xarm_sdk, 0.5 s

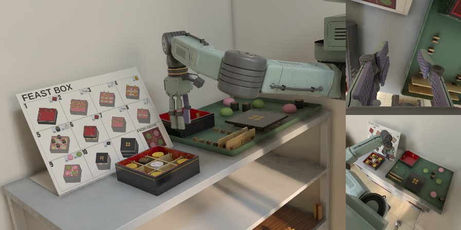R 628 223 101, 0 1 -100, 24 -97 -1, 46. Base. Camera -222 1027 458, 71 -64 -28, -69 -72 -10
arm.set_servo_cartesian([627.6, 222.6, 100.6, -179.6, 0.0, 13.8])
arm.set_gripper_position(325)
base.move(0.0, 0.0, 0.0)

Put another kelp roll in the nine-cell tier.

arm.set_servo_cartesian([649.4, 94.0, 101.9, -179.6, 0.1, 20.0])
